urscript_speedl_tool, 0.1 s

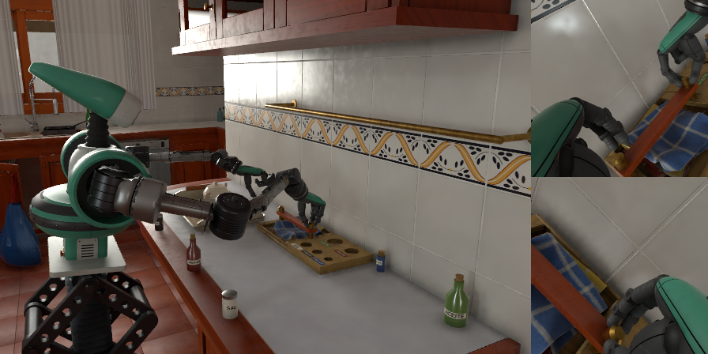R 149 511 1440, 6 100 7, 76 -9 64, 12, tips 17 36 122, 24 63 125, 6 63 124, -10 43 56, -22 41 51. L -13 456 1609, 36 91 -18, -92 38 7, 39, tips 14 -20 125, 23 -73 126, 6 -74 126, -10 -40 66, -21 -39 59. Base. Camera 591, 0 23 97, 100 1 0

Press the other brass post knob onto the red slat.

speedl(in_tool([-0.005, -0.008, 0.022, 0.00, 0.00, 0.00]), a=5) # right
rq_move(255) # right
set_thumb([0.000, 0.000, 0.000]) # right
set_index([0.000, 0.000, 0.000]) # right
set_middle([0.000, 0.000, 0.000]) # right
set_ring([0.000, 0.000, 0.000]) # right
set_little([0.000, 0.000, 0.000]) # right
speedl(in_tool([0.000, 0.000, 0.000, 0.00, 0.00, 0.00]), a=5) # left
rq_move(152) # left
set_thumb([0.000, 0.000, 0.000]) # left
set_index([0.000, 0.000, 0.000]) # left
set_middle([0.000, 0.000, 0.000]) # left
set_ring([0.000, 0.000, 0.000]) # left
set_little([0.000, 0.000, 0.000]) # left
set_base([0.000, 0.000, 0.00])
